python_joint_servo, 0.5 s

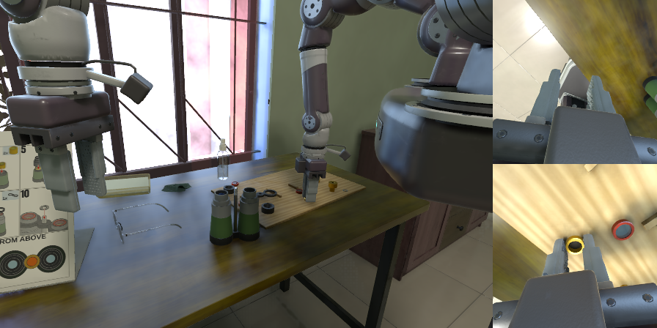R joints 19 53 36 101 -1 -11 -53, 317 -279 25, 0 0 -100, 56 -83 0, 22. L joints 14 31 26 88 0 35 0, 466 292 226, 0 0 -100, 25 -97 0, 36. Torso joints 786. Base. Camera 133 481 382, 44 -84 -33, -88 -47 3
right.servo_j([0.340, 0.934, 0.625, 1.770, -0.009, -0.184, -0.928])
right.gripper.move(0.022)
left.servo_j([0.253, 0.540, 0.459, 1.533, 0.007, 0.610, -0.001])
left.gripper.move(0.036)
torso.move(0.786)
base.move(0.000, 0.000, 0.000)

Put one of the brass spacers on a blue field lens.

right.servo_j([0.266, 0.830, 0.612, 1.848, -0.008, -0.147, -0.855])
right.gripper.move(0.000)
left.servo_j([0.253, 0.541, 0.459, 1.533, 0.007, 0.610, -0.002])
